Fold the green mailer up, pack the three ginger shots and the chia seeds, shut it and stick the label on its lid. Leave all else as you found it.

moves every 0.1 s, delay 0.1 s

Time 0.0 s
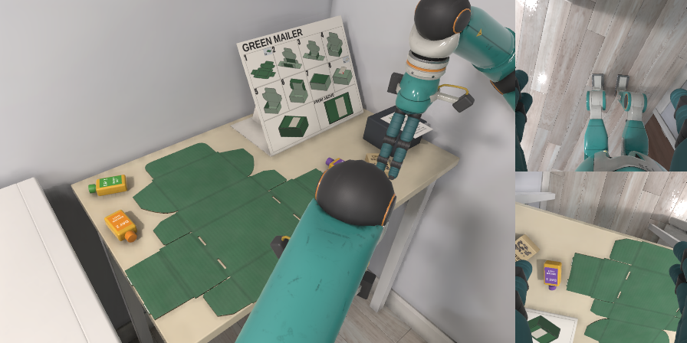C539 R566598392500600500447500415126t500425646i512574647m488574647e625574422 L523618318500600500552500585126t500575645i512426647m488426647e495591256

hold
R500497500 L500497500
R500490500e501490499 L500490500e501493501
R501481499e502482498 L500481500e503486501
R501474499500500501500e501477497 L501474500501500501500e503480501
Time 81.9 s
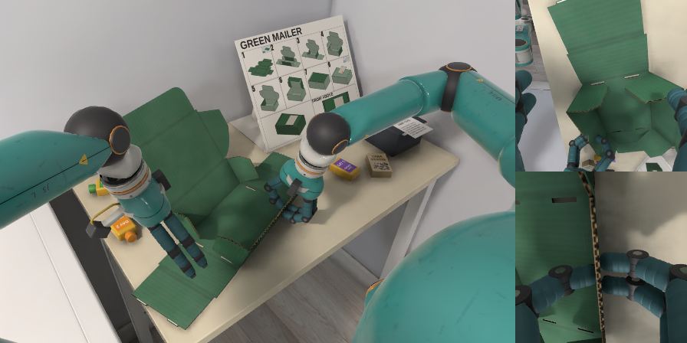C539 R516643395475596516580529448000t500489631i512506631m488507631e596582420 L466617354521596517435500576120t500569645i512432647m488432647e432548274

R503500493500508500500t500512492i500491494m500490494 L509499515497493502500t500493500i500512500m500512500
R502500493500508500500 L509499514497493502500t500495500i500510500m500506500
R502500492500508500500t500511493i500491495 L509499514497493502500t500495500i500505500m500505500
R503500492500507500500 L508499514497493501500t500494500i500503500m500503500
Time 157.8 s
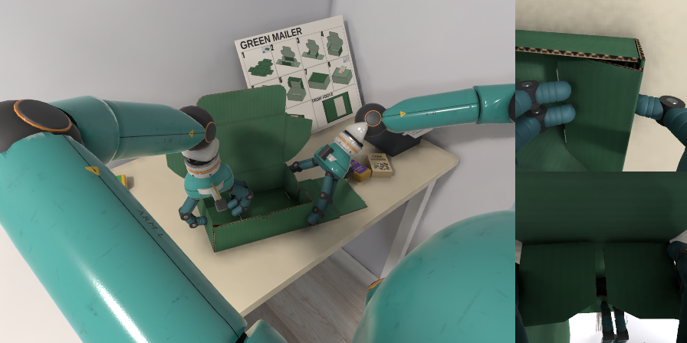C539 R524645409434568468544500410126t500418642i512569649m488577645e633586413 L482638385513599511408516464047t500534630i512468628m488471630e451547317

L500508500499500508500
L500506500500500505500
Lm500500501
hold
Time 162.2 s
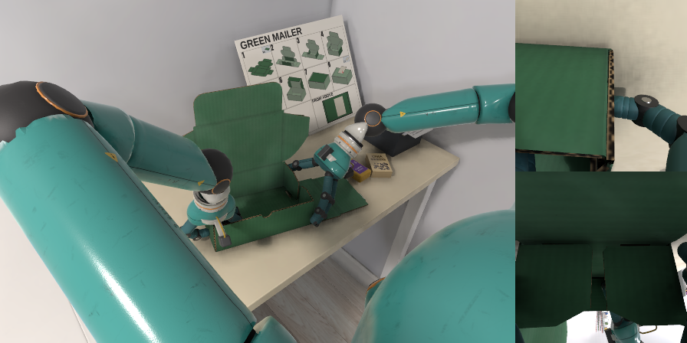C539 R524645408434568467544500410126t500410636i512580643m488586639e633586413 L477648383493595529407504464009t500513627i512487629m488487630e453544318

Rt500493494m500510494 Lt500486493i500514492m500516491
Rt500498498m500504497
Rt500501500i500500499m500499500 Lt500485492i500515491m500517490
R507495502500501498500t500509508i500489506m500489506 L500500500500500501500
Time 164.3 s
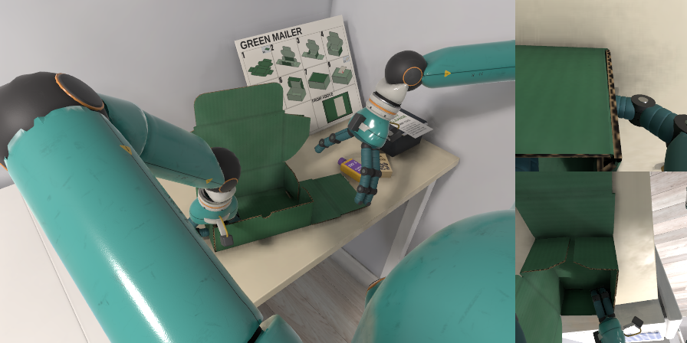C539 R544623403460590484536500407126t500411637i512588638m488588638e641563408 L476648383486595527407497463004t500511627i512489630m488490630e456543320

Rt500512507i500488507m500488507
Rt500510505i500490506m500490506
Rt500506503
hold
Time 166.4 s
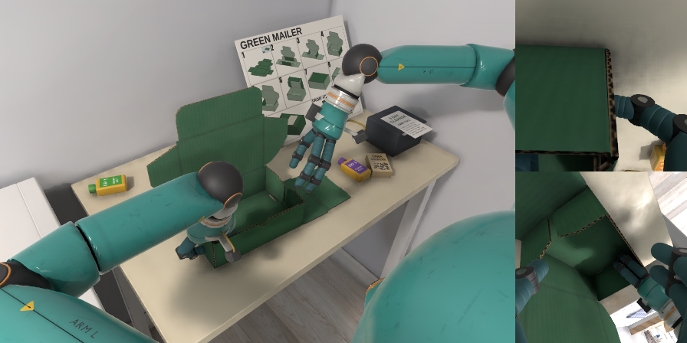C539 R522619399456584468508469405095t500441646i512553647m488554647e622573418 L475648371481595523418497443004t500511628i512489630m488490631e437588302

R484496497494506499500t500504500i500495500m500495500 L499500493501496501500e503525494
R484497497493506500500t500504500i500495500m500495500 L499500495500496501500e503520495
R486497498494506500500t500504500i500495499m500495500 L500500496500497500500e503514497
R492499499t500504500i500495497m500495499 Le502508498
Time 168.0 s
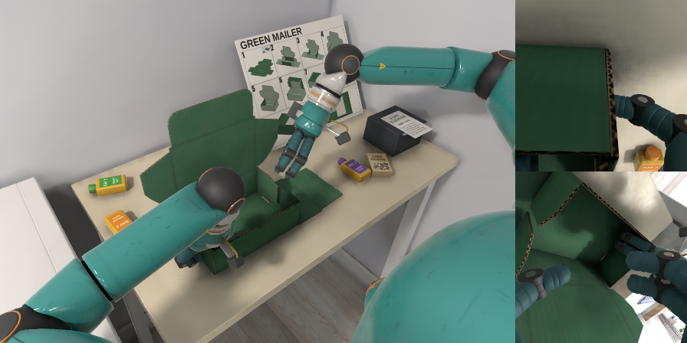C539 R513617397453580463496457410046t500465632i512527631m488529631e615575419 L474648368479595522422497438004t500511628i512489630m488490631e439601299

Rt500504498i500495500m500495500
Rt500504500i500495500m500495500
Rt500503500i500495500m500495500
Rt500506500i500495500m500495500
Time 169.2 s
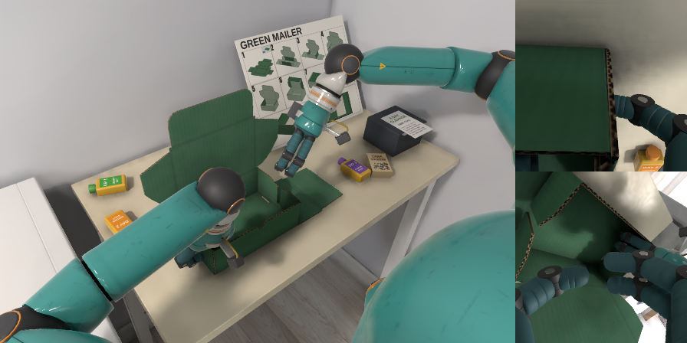C539 R513617397453580463496457410012t500482630i512510631m488511631e615575419 L474648368479595522422497438004t500511628i512489630m488490631e439601299

Rt500505500i500495500m500495500
Rt500505500m500495500 Lm500519484
Rt500505500
Rt500505500
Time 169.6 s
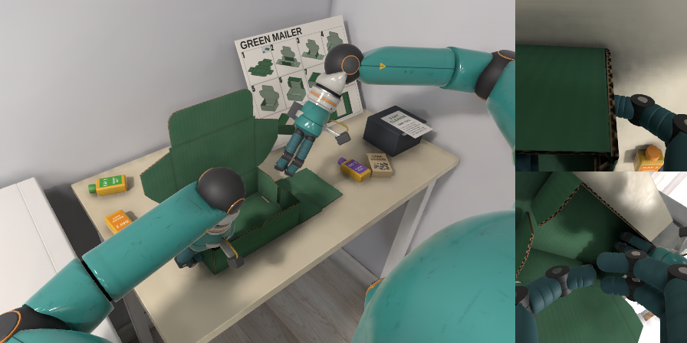C539 R513617397453580463496457410000t500488630i512505631m488506631e615575419 L474648368479595522422497438004t500511628i512489630m488490631e439601299

Rt500505499
Rt500501498i500499499m500499499
Rt500505496i500495497m500495497
Rt500509494i500491495m500491495
Rt500513491i500489493m500489493
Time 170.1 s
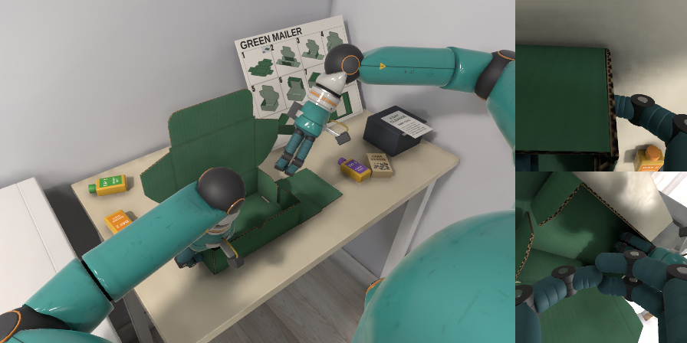C539 R513617397453580463496457410000t500492629i512504630m488504630e615575419 L474648368479595522422497438004t500511628i512489630m488490631e439601299

hold
Rt500508495i500494496m500494496 Lt500486493
Lt500488494i500513492m500517488
R496499500497503500500t500510493i500492495m500492495 Lt500495498i500506497m500508495
R492499500493507499500 Lt500501500i500499500m500499500
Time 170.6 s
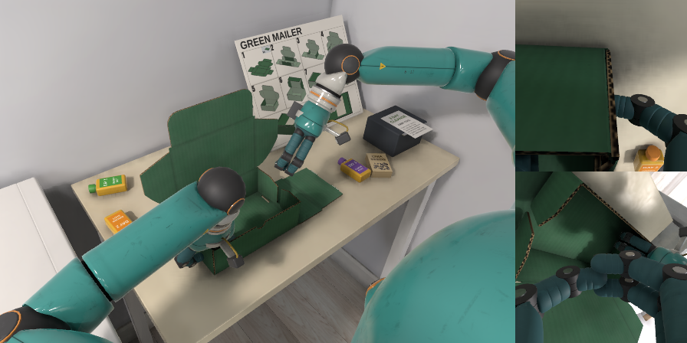C539 R513617397453580463496456410000t500496627i512500628m488500628e615575419 L474648368479595522422497438004t500511628i512490630m488490631e439601299

R489499499491508499500t500510493
R489498499490508499500t500509494i500493495m500493495
R489498499490509499500t500508495i500493496m500493496 Li500501499
R489498499491509500500 Li500502499m500502499
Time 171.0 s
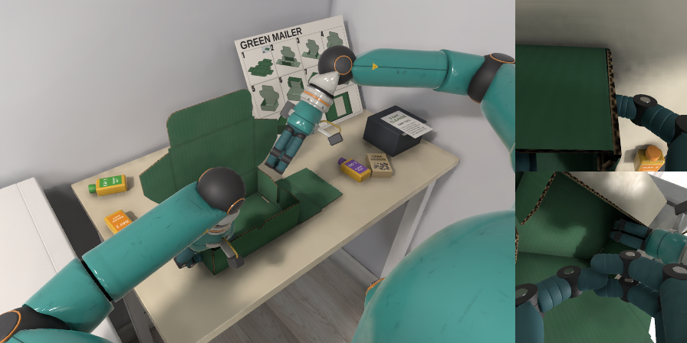C539 R509616397450576459486446417000t500497627i512500628m488500628e612577420 L474648368479595522422497438008t500513629i512487631m488488631e439601299

R490498499491509500500 Lt500498499
R489498499491508499500t500507495i500494496m500494496
R487499497491508499500m500495497 Li500503499m500503499
R484499495491508499500m500494496 Lt500497499
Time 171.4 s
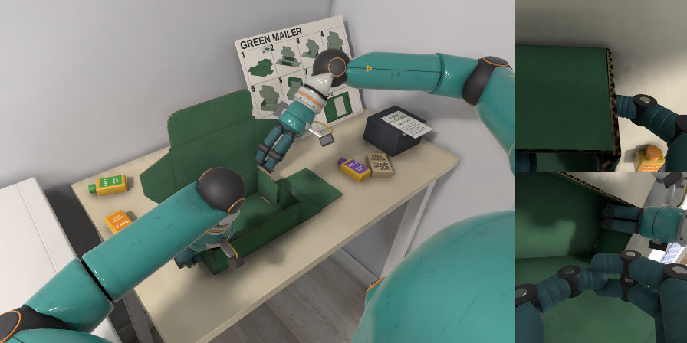C539 R504615396446571456475436428000t500496627i512501629m488501629e610579420 L475648368479595522422497438008t500513628i512487631m488488631e439601299

R479500492492507499500 Li500503498
R474501488494506500500 Li500503498m500503498
R471502485496505500500
R469503484496504500500 Lt500497499i500503498m500504498
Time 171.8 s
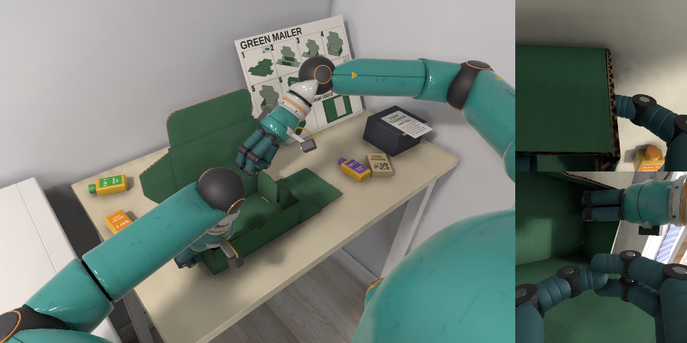C539 R493616391441566453466428440000t500496627i512501629m488501629e603581420 L474648368479595522422497438006t500512628i512488630m488488631e439601299

R468502484495504500500
R469503483495505500500 Li500504498
R469502484495505500500
R469503484495505499500
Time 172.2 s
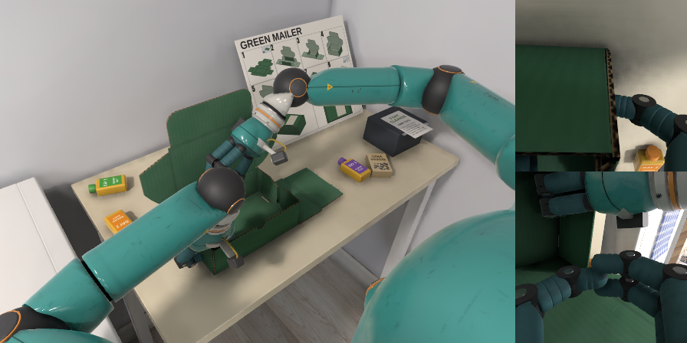C539 R480617384439563453462424448000t500496627i512501629m488501629e591583420 L474648368479595522422497438006t500512628i512488630m488489631e439601299

R468502484496505500500
R468503483496505500500
R469503483495504500500
R469504484495504500500 Lt500497499m500504498
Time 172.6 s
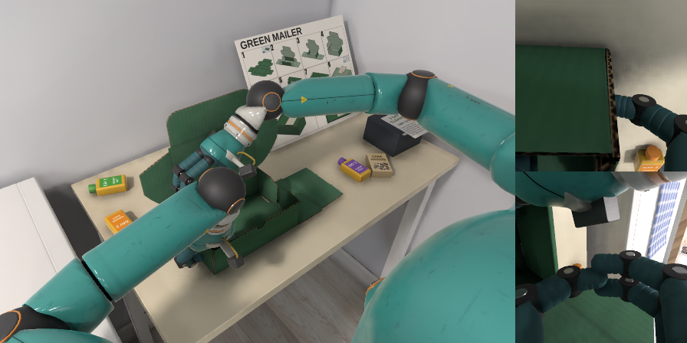C539 R466618376436561453458421456000t500496627i512501629m488501629e578585417 L474648368479595522422497438006t500512628i512489630m488489631e439601299

R478513491497503500500
R490523499499502500500
R498523503 Li500504498
R500515503
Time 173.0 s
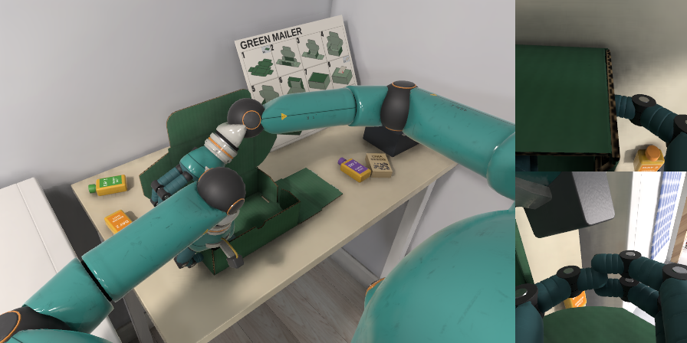C539 R458625373435559453456419461000t500496627i512501629m488501629e569589413 L474648368479595522422497438005t500512628i512489630m488489631e439601299

R501510501 Lt500496498
R502510500
R501512501t500506496i500495497m500494497
R501513501t500504497i500496497m500495497
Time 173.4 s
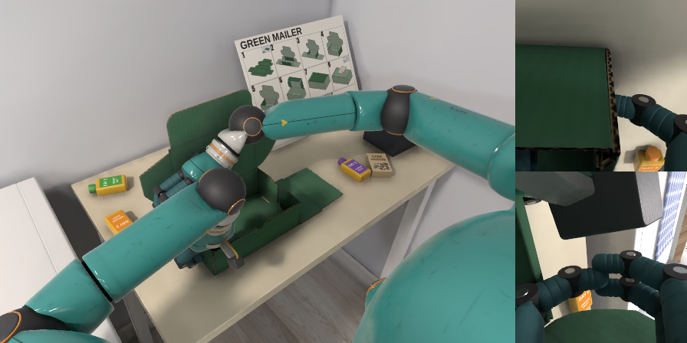C539 R458627373434559453456419461000t500498626i512501629m488501629e570591413 L475648367479595522422497438005t500512629i512489630m488489631e439601299

R501514502t500502499i500497498m500497498
R501514502t500501499m500497498 Lm500504497
R501514502t500501499m500496498 Lt500496497
hold
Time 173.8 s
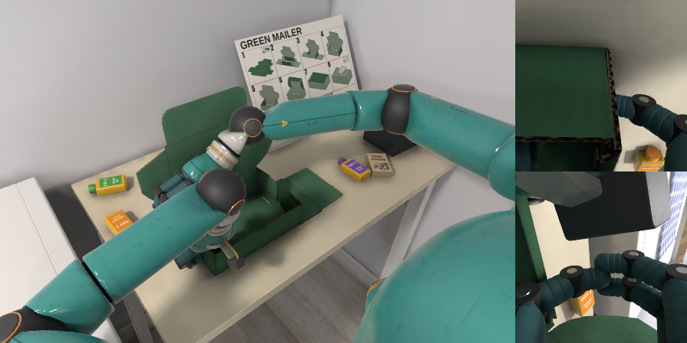C539 R459628373435560454455420460000t500499627i512503629m488503630e570590413 L475648367479595522422497438005t500512629i512489630m488489631e439601299

hold
Rt500500499i500496498m500496498
Lt500495496
R500514501
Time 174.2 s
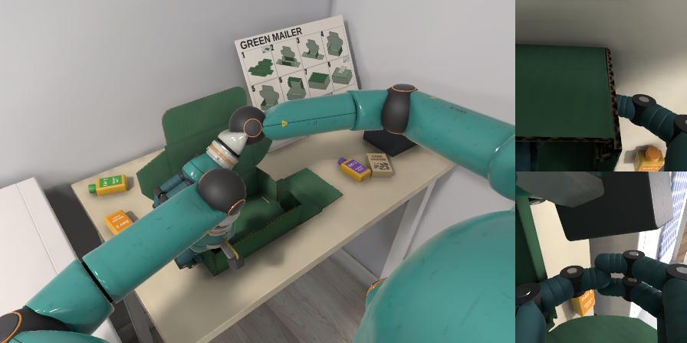C539 R459628373435560454455420460000t500499627i512503630m488503630e570590413 L475648367479595522422497438005t500512629i512489630m488489631e439601299

Ri500495498
R500515501m500495498
hold
Ri500496498m500496498
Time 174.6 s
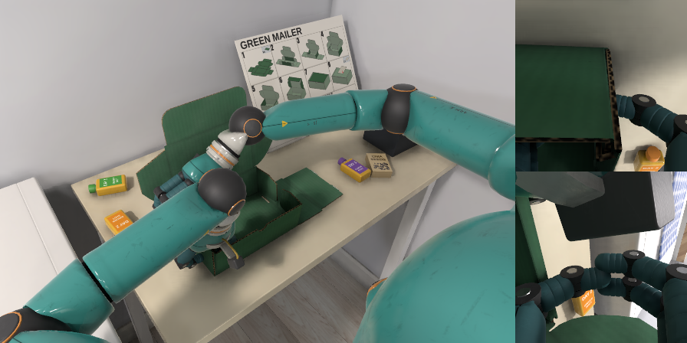C539 R459628373435560454455420460000t500499627i512503630m488503630e570590413 L475648367479595522422497438005t500512629i512489630m488489631e439601299

hold
Lt500495495
hold
hold
R500515501
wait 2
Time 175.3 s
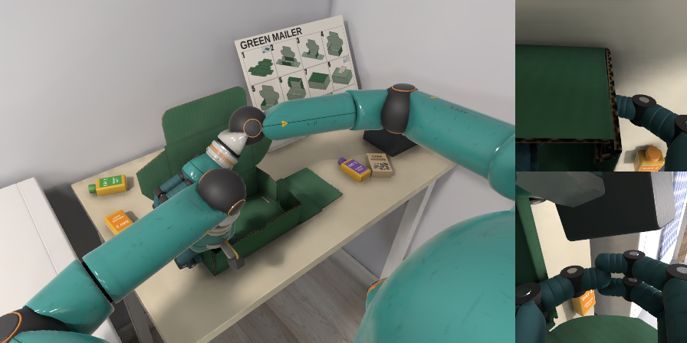C539 R459628373435561454454421460000t500499627i512503630m488503630e570590413 L475648367479595522422497438005t500512628i512489630m488489631e439601299

Lm500504498
hold
Ri500495498 Lt500494496
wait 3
Lt500498496i500499498m500500498
Lt500499496m500499498
Lt500499496i500499498m500499498
Li500499499m500499499
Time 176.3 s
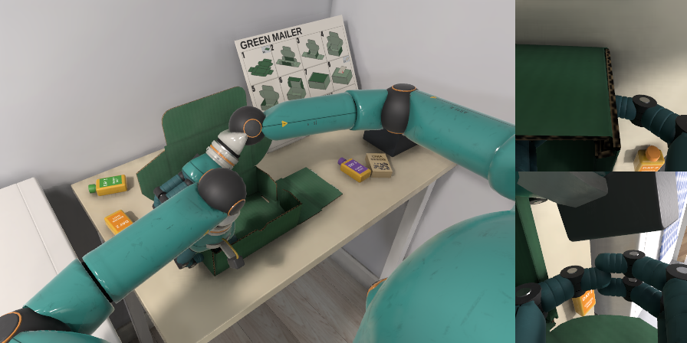C539 R459628373435561454454421460000t500499627i512503630m488503630e570590413 L475648367479595522422497438007t500512627i512488629m488488630e439601299

Lt500500499m500499500
Li500498501m500498501
hold
Lt500500501m500499501
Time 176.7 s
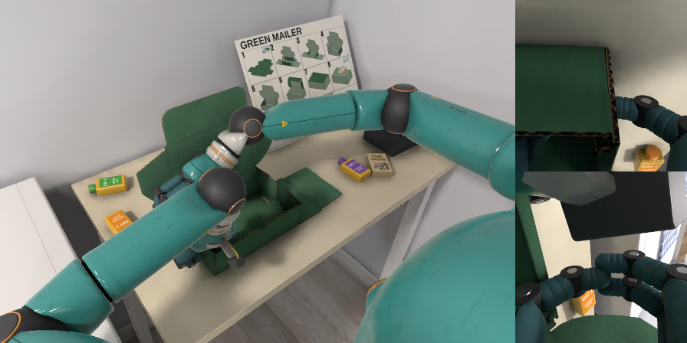C539 R459628374435561454455421460000t500499627i512503630m488503630e570590413 L475648367479595522422497438009t500513626i512487629m488487629e439601299

Lt500501501i500500501
hold
Lt500501501
L498502501
Lt500501501
L498502501t500501501m500499500
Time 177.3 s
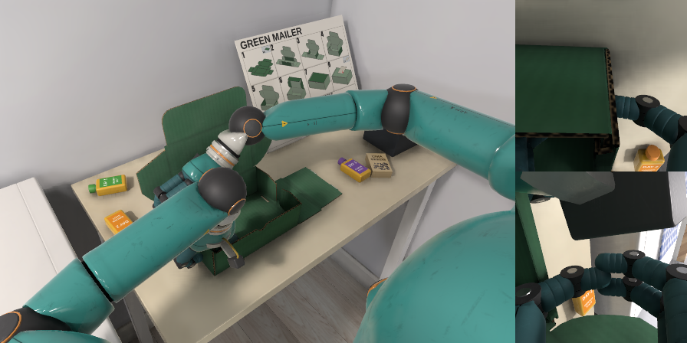C539 R459628374435560454455421460000t500499627i512503630m488503630e570590413 L475648367479595522422497438011t500514627i512486630m488486630e439601299

Lt500501502
Lt500501502i500499501
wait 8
Lt500501500
hold
hold
hold
hold
hold
hold
R502508501i500496498 Lt500497500i500503500m500502500
R503501501t500494501i500501499m500501499 Lt500495500i500505500m500505500
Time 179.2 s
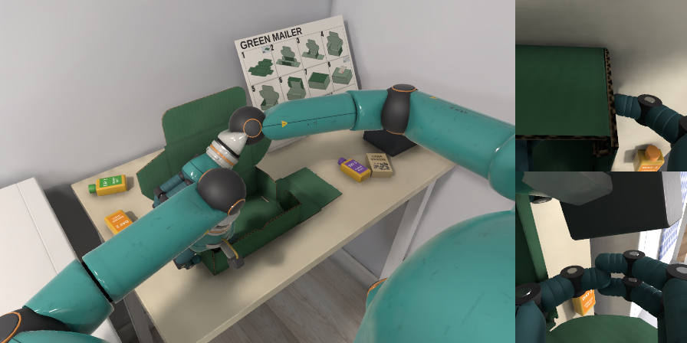C539 R459628374435560454455421460000t500499627i512503630m488503630e570590413 L475648367478595522422497438014t500516629i512485631m488485630e439601299

R503494501t500482503i500515501m500515501 Lt500495500i500505500
R506488502t500477502i500524501m500524501 Lt500496500i500499500m500505500
R520484510501500499500t500474503i500521501m500521501 Lt500498498i500503498m500502499
R534484519503500495500i500517500m500517500 Lt500491493i500509494m500508495
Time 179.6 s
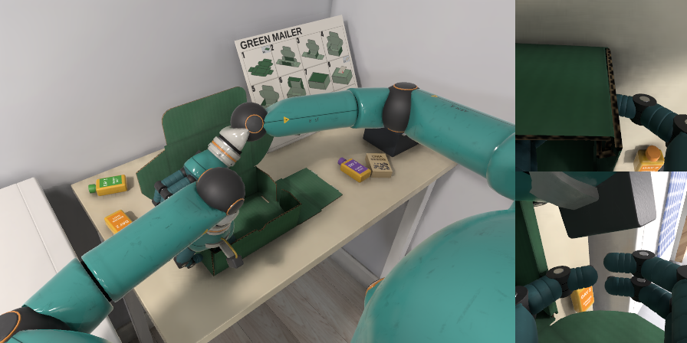C539 R460625374435560453455420460014t500484629i512515630m488515630e571589414 L474648368479595522422497438007t500512630i512488631m488489631e438601299

R541485524503500494500 Lt500484488i500515491m500513491
R542487524504500494500 Lt500483487i500515491m500515490
R542487524504499493500 Lt500483488i500515492m500515491
R542485524504499493500t500500499
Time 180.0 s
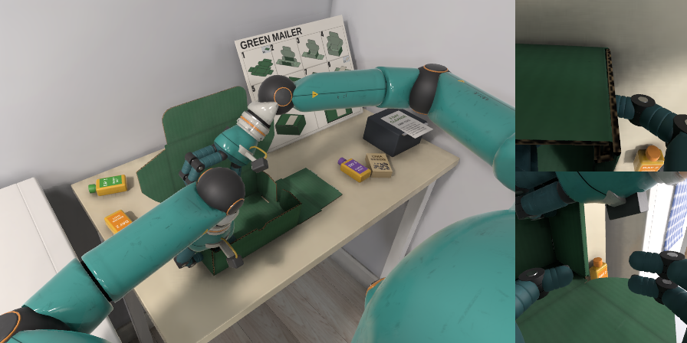C539 R476619384439567457449426456047t500467631i512531630m488531630e585581419 L474648368479595522422497438004t500511628i512490630m488490630e438601299

R542486524504500493500
R541488524504500493500 Li500516491
R540494524505500492500
R540502525505500490500e524485498
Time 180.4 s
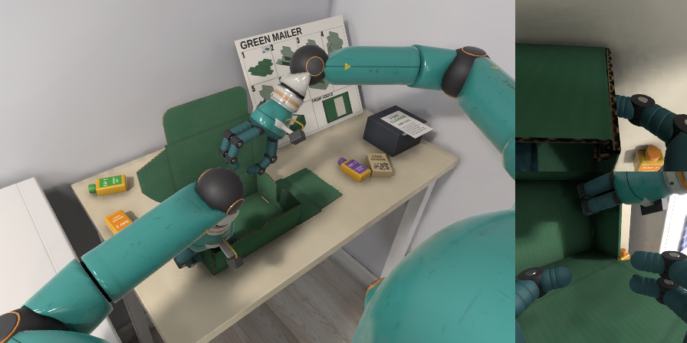C539 R495613395446575462442434452048t500467630i512532630m488532630e600574421 L474648368479595522422497438004t500511628i512490630m488490630e438601299

R539509525505500489500e522487497
R539513525506500489500
R540515525507500489500
R540518525507500489500
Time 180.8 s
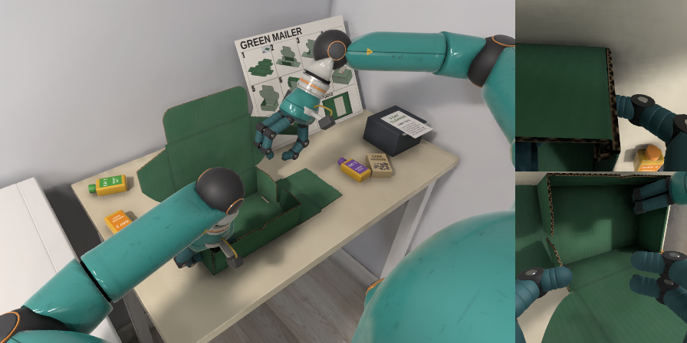C539 R512616407458585469433448447048t500467630i512532630m488532630e611568420 L474648368479595522422497438004t500511628i512490630m488490630e438601299

R538518526507500489500
R536520526506500489500
R532524525507500489500
R528530523507500489500
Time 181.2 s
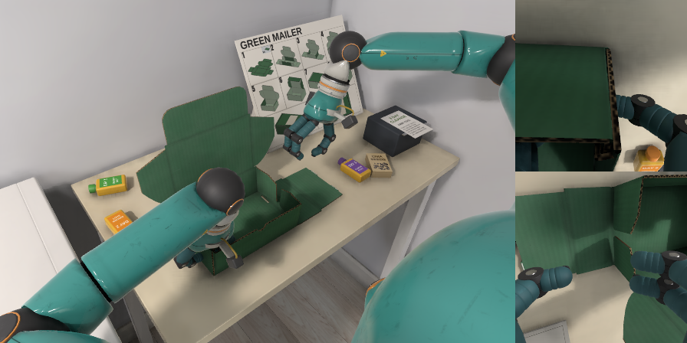C539 R529624419472594478426465442048t500467630i512532630m488532630e618567418 L474648368479595522422497438004t500511628i512490630m488490630e438601299

R520537518506500492500
R513539512504500495500
R506525506
hold
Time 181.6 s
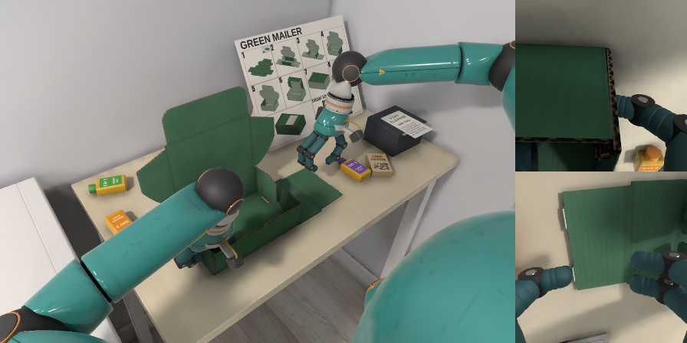C539 R539639427484598486423479440048t500467630i512532630m488532630e620571418 L474648368479595522422497438004t500511628i512490630m488490630e438601299

R500500500
hold
hold
hold
